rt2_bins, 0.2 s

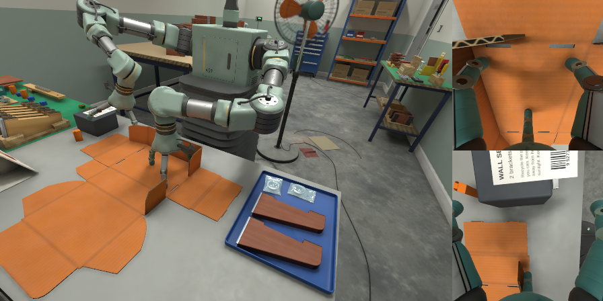R 415 -276 61, 6 -37 -93, -85 46 -24, 142, tips 0 -104 131, 89 51 133, -90 52 133. L 498 64 15, 0 0 -100, 86 50 0, 137, tips 0 75 146, 66 -38 146, -68 -38 146. Base. Camera 917 475 476, -75 -37 -55, -49 87 8

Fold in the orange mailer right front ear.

0 146 144 133 131 135 128 0 128 128 128 128 128 128 127 128 128 128 128 128 128 128 128 37 128 128 128 127 128 128 128 128 128 128 128 128
